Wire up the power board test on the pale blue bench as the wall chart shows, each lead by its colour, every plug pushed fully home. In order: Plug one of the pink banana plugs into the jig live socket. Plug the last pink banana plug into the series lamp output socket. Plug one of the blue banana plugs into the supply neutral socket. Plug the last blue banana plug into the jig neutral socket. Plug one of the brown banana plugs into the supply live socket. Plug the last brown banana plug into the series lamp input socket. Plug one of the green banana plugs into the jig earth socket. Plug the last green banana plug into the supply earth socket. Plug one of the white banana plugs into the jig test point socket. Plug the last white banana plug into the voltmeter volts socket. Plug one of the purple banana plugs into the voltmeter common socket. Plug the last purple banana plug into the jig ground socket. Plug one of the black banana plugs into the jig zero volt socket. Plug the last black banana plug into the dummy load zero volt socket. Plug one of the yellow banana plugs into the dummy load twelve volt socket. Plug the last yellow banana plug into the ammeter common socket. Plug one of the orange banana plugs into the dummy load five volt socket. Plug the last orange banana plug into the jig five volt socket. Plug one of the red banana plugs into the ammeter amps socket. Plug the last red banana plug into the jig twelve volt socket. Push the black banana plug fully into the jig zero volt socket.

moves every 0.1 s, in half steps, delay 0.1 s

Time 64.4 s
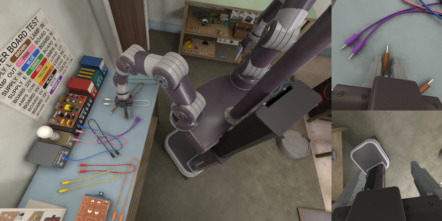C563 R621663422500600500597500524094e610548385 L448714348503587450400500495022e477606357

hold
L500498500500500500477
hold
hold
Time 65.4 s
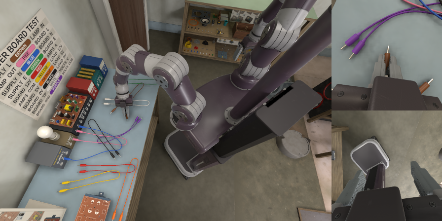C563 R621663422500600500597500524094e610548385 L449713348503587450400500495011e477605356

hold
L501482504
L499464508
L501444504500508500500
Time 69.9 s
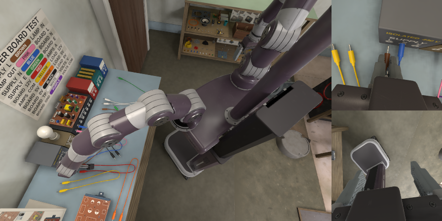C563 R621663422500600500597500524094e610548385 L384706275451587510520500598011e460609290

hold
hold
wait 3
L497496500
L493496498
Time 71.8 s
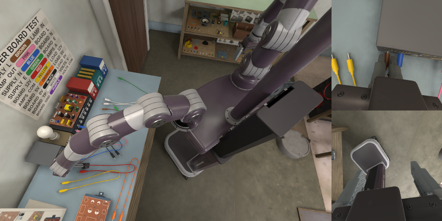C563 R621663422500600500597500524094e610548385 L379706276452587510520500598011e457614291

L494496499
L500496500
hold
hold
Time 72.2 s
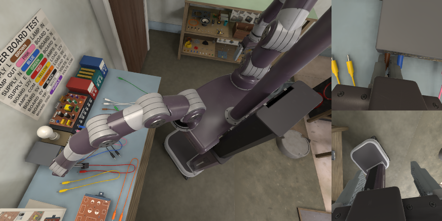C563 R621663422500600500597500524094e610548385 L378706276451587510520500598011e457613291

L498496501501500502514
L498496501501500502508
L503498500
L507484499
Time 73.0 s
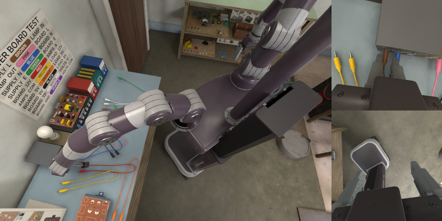C563 R621663422500600500597500524094e610548385 L382700279450586510519500598019e460603294

L542488594499494498500
L542494602500494500500
L544496603502494499500
L544496603502494499500
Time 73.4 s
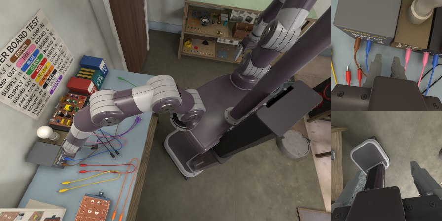C563 R621663422500600500597500524094e610548385 L391697302450586506513500599023e465595308

L542496602500494500500
L542496602500494497500
L542496602500494497500
L542496602500492500500
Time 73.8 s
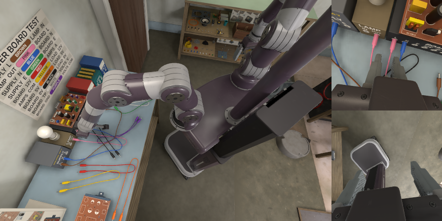C563 R621663422500600500597500524094e610548385 L399696321450586504508500600023e472591321

L542496602500492500500
L541500600502494499500
L540508599502494499500
L537520588502494499500
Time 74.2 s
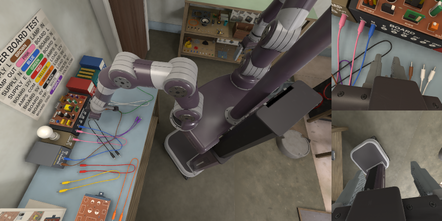C563 R621663422500600500597500524094e610548385 L408696344450586501502500600023e476589335

L532528576502496499500
L525528557
L517522535500498500500
L510512515
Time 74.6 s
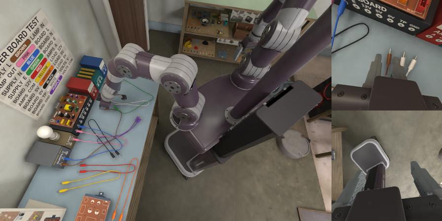C563 R621663422500600500597500524094e610548385 L414702359450587499499500600023e477594344

L504504505
hold
hold
hold
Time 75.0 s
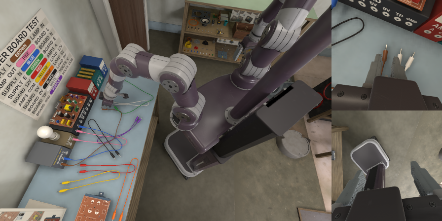C563 R621663422500600500597500524094e610548385 L415703360450587499498500600023e477594345

hold
L500498497
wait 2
L498510497
L492524496
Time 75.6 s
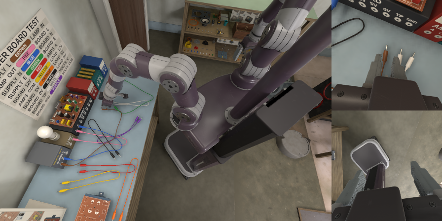C563 R621663422500600500597500524094e610548385 L415703360450587499499500600023e477595345

L489534499501498502500
L492538499
L496532498
L500524497500500500500
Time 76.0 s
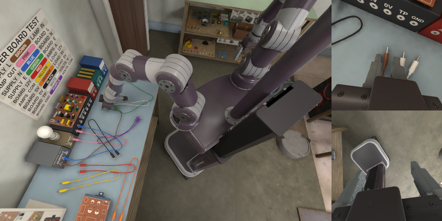C563 R621663422500600500597500524094e610548385 L412711360450587499498500600023e475603345

L500514500
L502506499
L502500499
hold
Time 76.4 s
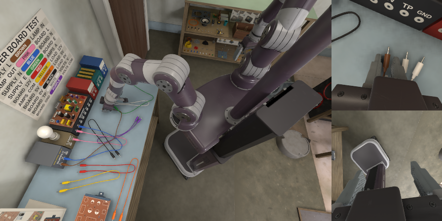C563 R621663422500600500597500524094e610548385 L412714360450586499498500600022e475605345

hold
L500500500500500500477
hold
hold
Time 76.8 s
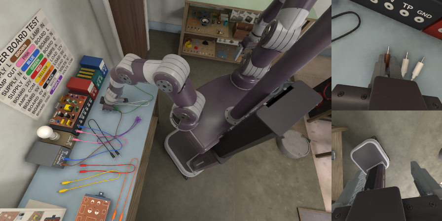C563 R621663422500600500597500524094e610548385 L412714360450586499498500600011e474605345

hold
hold
L502494499
L502490499
L500492500
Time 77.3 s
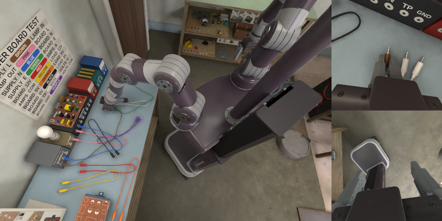C563 R621663422500600500597500524094e610548385 L412713360450586499498500600011e475604345

hold
hold
hold
L509480498
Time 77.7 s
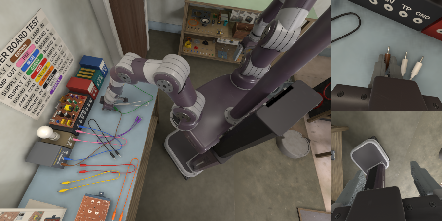C563 R621663422500600500597500524094e610548385 L412713360450587499498500600011e475604345

L516458498
Re499500498 L523436490500502500500e527442486
Re499502498 L528418480e534426478
Re499504498 L528406470500504497500e535412470
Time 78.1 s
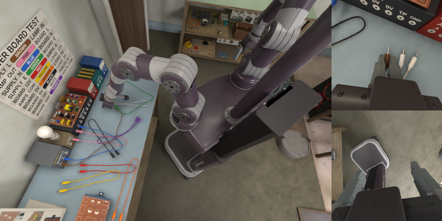C563 R621663422500600500597500524094e610548385 L417700358449586500499500600011e481592342

Re499504498 L525404460500506497500e534408465
Re499504498 L516410444499508498500e529416459
L507424428499508498500
L494446413500508500500
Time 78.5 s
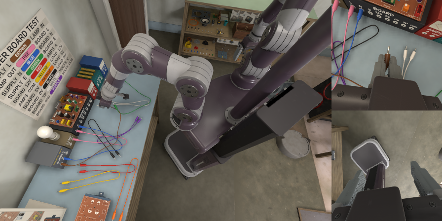C563 R621663422500600500597500524094e609549385 L420681346450587503505499600011e488575333

L482468400500508500500
L474486396497508500500
L468500395497508500500
L460510399498506501500
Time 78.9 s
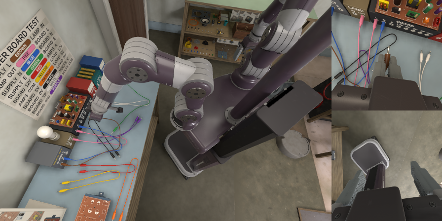C563 R621663422500600500597500524094e609549385 L415677324451587506512499599011e486572320

L457520404500506500500
L452534413498506501500
L445548424498506501500
L441566448498506501500
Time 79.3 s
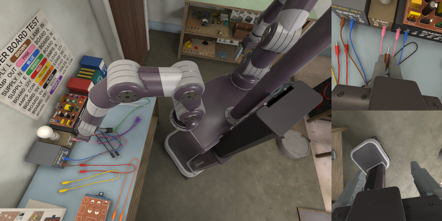C563 R621663422500600500597500524094e609549385 L404685305452587509517499599011e475581309

L438578470500504503500
L442576485500502503500
L453568492
L466550499
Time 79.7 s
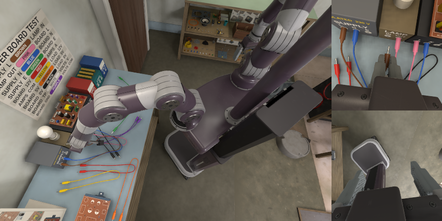C563 R621663422500600500597500524094e609549385 L391704300452587510519499598011e464599305

L480532503
L491514505
L497502502498502501500
hold
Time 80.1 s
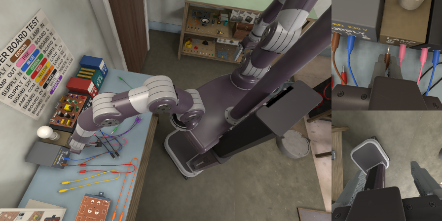C563 R621663422500600500597500524094e609549385 L389707300451587510520500598011e461604305

hold
hold
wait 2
L502496503
hold
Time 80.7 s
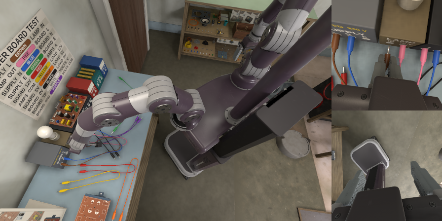C563 R621663422500600500597500524094e609549385 L389707300451587510520500598011e461604305

hold
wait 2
L500500500
L497500502
L494498502
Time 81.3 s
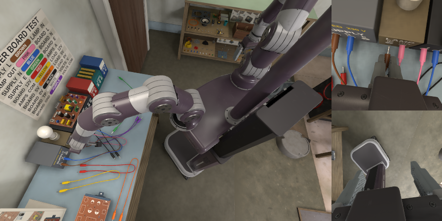C563 R621663422500600500597500524094e609549385 L388707301451587510520500598011e461604305

L491496502
L490498503
L491498502
L490496503
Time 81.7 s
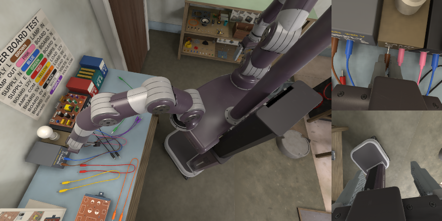C563 R621663422500600500597500524094e609549385 L386707301452587510520500598011e459605305

L488496504
L488496504
L487496503
L487496503
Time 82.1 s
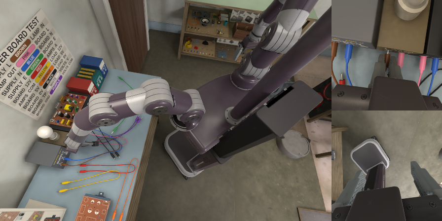C563 R621663422500600500597500524094e609549385 L384707301452587510520500598011e458605306

L484496505
L485496504
L491496502
L498496501
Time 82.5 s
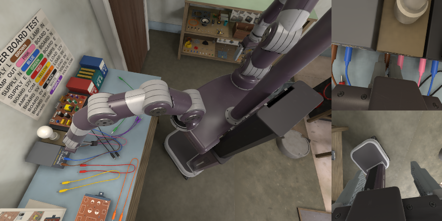C563 R621663422500600500597500524094e609549385 L383707302452587510520500598011e457606306

L500496500
hold
hold
L501498502500500500515
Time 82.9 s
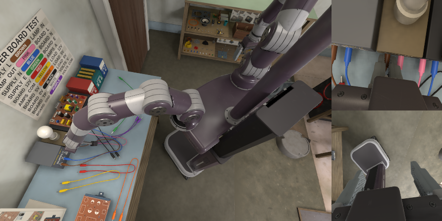C563 R621663422500600500597500524094e609549385 L383707302452587510520500598011e457606306

L503496500500500500508
L507482499
L515466503
L527460524501504502500
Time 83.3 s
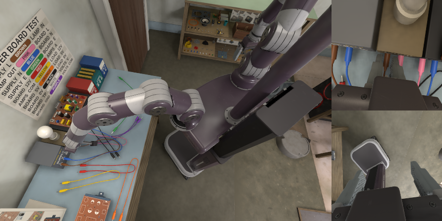C563 R621663422500600500597500524094e609549385 L384705302452587510520500598019e459602306

L535462551500508500500
L540478576500510500500
L541494593500510500504
L540500601500512500500
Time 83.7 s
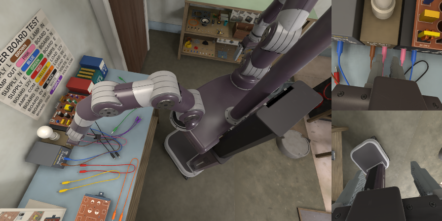C563 R621663422500600500597500524094e609549385 L391699314451587512525500597019e465596314

L540498601500512500500
L541498600502512499497
L543500599502514499500
L540500599502514499500
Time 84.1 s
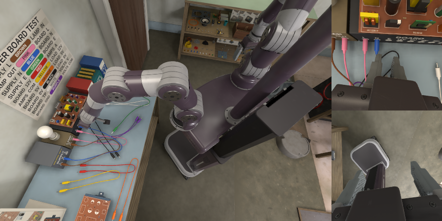C563 R621663422500600500597500524094e609549385 L401699339453587517535500594020e471595325

L540498599500512500500
L541498600500512500500
L540498599502512499500
L540500599502514499505
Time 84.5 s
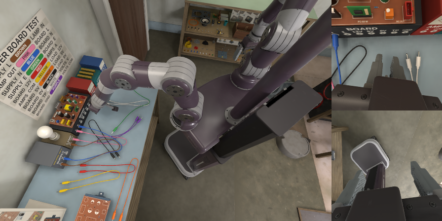C563 R621663422500600500597500524094e609549385 L408699359454587520542501591020e476594336

L540500599500514500500
L540498599502512499500
L539498597503512500500
L537498598501512502500
